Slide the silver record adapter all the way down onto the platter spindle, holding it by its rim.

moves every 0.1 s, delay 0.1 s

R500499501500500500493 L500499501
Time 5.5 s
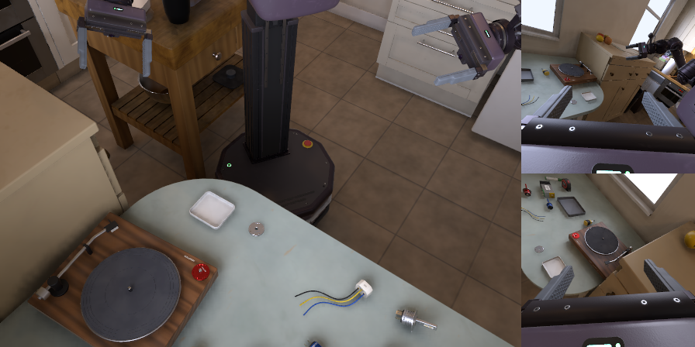C552 R427633415506555416414460468110e402631535 L578626422403513478475471592110e640631514

R503500499
R507502496501501499486
R515506490503501498500e487496476
R524511483504501498480e482494462
R531516479505502497500e481484455 L500500501
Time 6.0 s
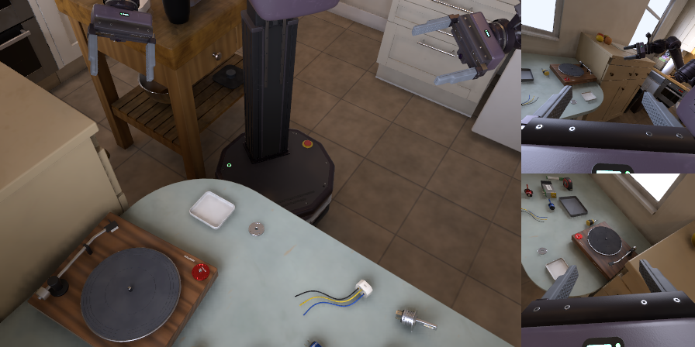C552 R432636412506557418413462468090e400630529 L578626422403513478475471592110e640631514

R536520478506503496493e483478448
R539522479506503496500
R539523481506503496493
R539525483506503496500
R539527485506503496493
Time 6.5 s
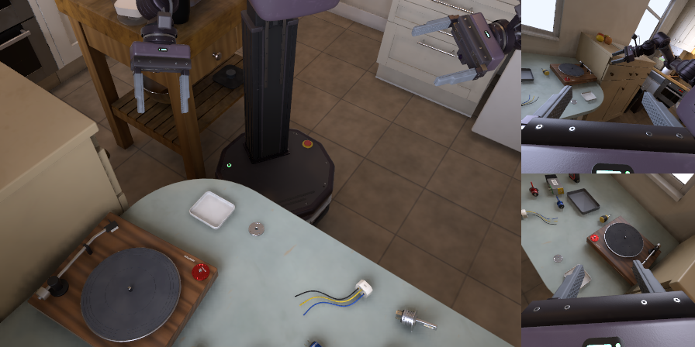C552 R452648399506566425409473469076e392619501 L578626421403513478475471592110e640631514

R538529486506503497500
R537530486506502496493
R536531486505502496500
R534533487505503496500
R533535488506503496500
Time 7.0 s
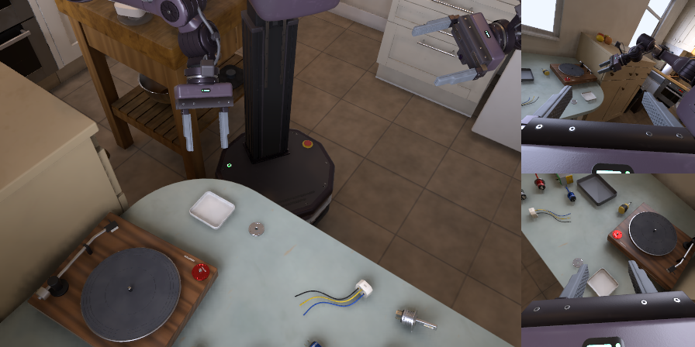C552 R471664392507573432406482471062e399612470 L578626421403513478475471592110e640631515

R531536489506502496500
R529538489506502496500e524503466
R526540489506503496500
R523541489506503496500
R519545490506502496500
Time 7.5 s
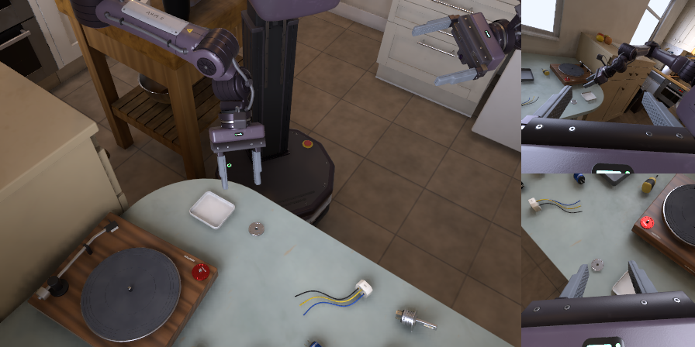C552 R490688384509581442403493475062e412614450 L578626421403513478475471592110e640631515

R514543491505502496500
R510539492504502497500
R505530494502501498500
R502519497
R500509499
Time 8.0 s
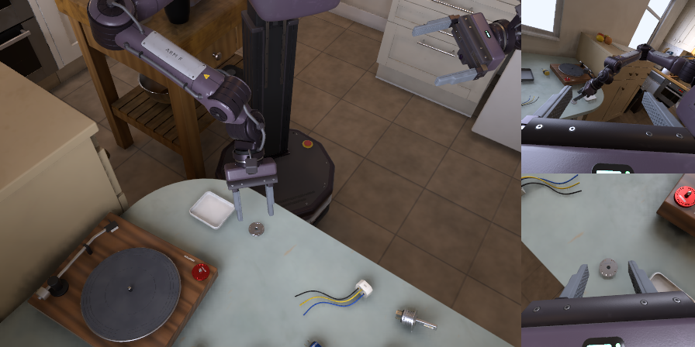C552 R496709379511585448402499478062e422621442 L578626421403513478475471592110e640631515

hold
hold
hold
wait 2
R500498501
hold
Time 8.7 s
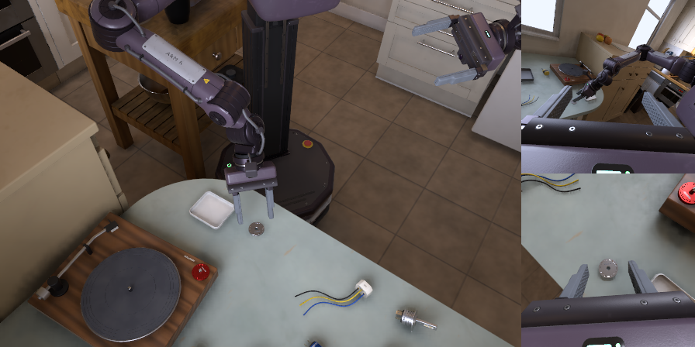C552 R496711379511585448402500478062e423622442 L578626421403513478475471592110e640631515

hold
R500500501500500500494
R500502499
R501506497500500500489
R501512496
R501516496
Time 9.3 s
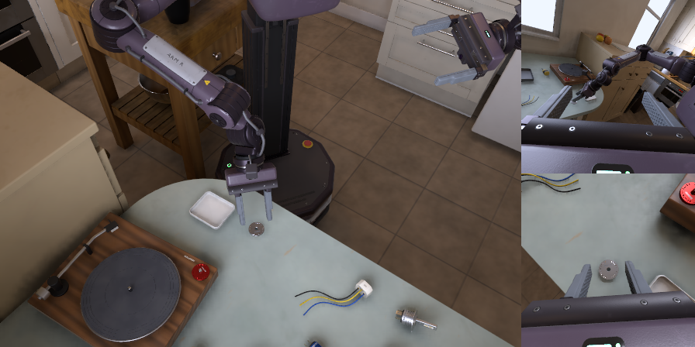C552 R497712378511585448402500478051e423623441 L578626422403513478475471592110e640631515

R501513498
R500509500e506501496
R499506501
R500504501500500500497
hold
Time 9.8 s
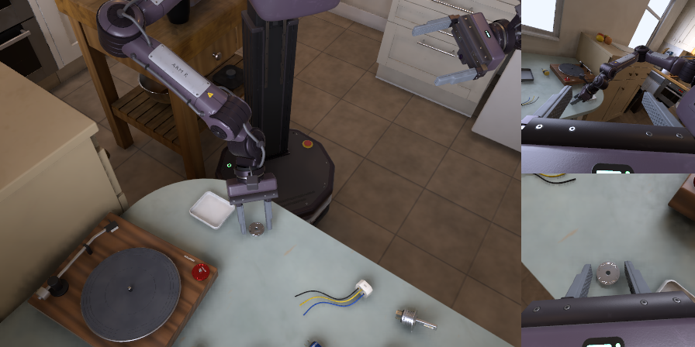C552 R497719376511585448402500478051e426624440 L578626421403513478475471592110e640631515

hold
R499500501500500500460
R499500501500500500460
R499500501500500500462
hold
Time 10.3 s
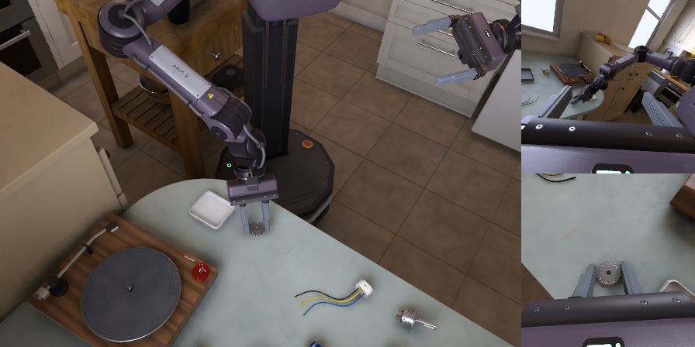C552 R497719376511585448402500478037e426625440 L578626422403513478475471592110e640631515

hold
hold
R499495501
R499488501
R498476499
R495466497500502500500
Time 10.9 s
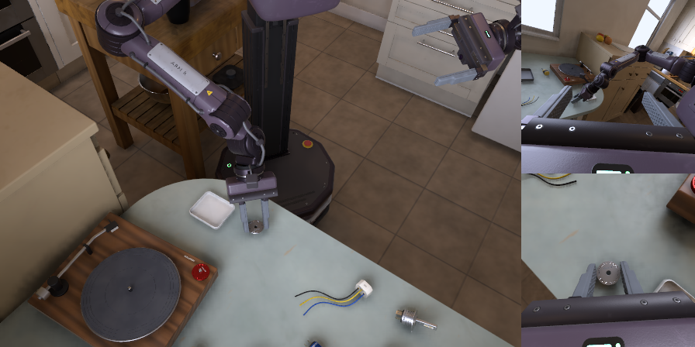C552 R497717377511585448402500478037e425624440 L578626421403513478475471592110e640631515

R488460492500505500500
R481458487500507500500
R474463482500507500500
R468471478500507500500
R463479475500507500500
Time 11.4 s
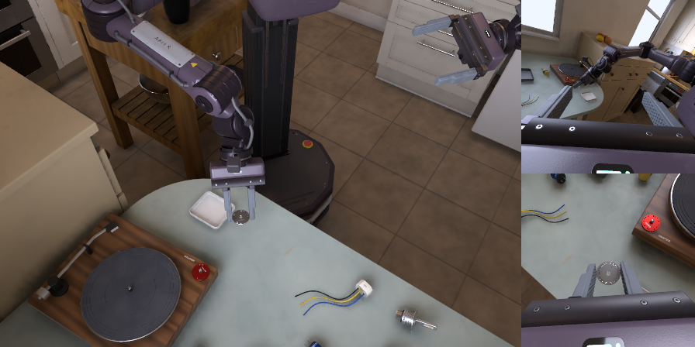C552 R487696369506585447401500488037e420617443 L578626422403513478475471592110e640631515

R460485473500508500500
R459492473500508500500e499494500
R459495472499507500500
R459497472499507501500
R459499473500507500500
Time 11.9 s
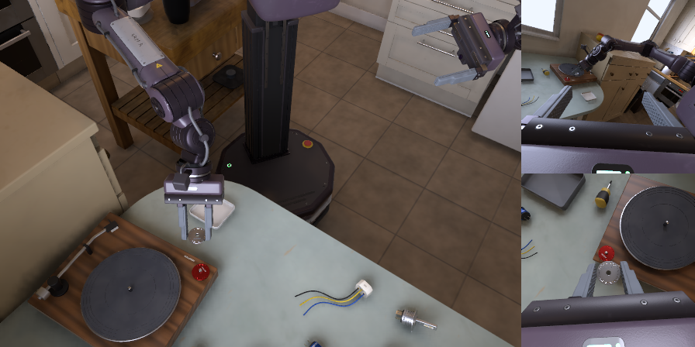C552 R464690353499585447400500502037e417614445 L578626421403513478475471592110e640631515

R460500473500507500500
R459500473499508500500
R460502473499508500500
R462505475499507501500
R470509480500504501500
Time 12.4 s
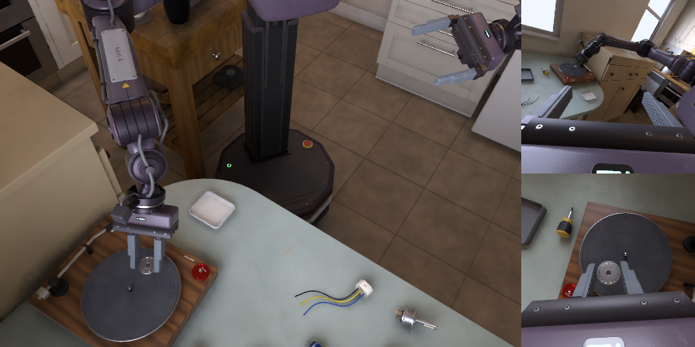C552 R442691336492585448401501517037e421616442 L578626421403513478475471592110e640631515

R479511486
R489511493
R495509499
R499504501
hold
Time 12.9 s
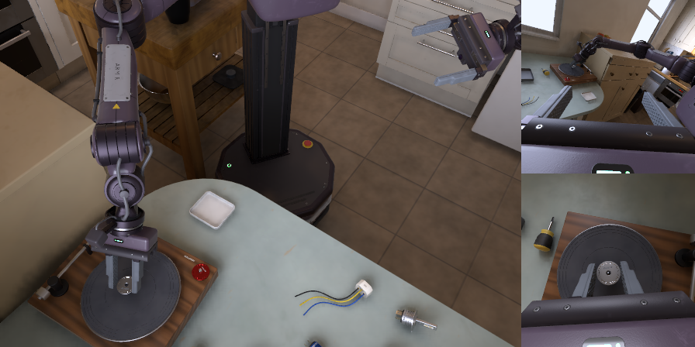C552 R433698330490585448402500519037e427619438 L578626421403513478475471592110e640631515

hold
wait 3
R501498503
hold
hold
hold
